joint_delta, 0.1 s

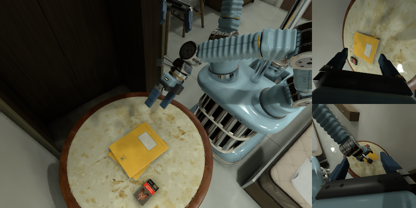R joints -2 -27 -11 121 40 56 73, 386 -222 853, 60 69 -41, 79 -45 41, 94. L joints -32 40 19 99 98 -54 6, 561 -108 642, 71 1 -71, -71 -1 -71, 92. Torso joints 210. Camera 823 224 1218, -36 -47 -81, -79 62 0

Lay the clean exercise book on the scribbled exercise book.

L501498502499505498495500
